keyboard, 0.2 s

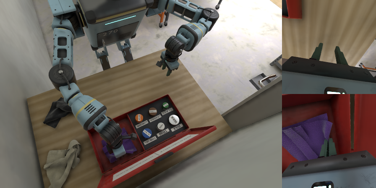R -59 836 82, 16 94 -31, 42 -35 -84, 3. L 185 761 540, 0 100 1, -44 -1 90, 41. Base. Camera 1690, 4 89 45, 100 -5 0

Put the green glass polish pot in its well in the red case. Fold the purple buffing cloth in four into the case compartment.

R> a3 r11 w4 j1 z2
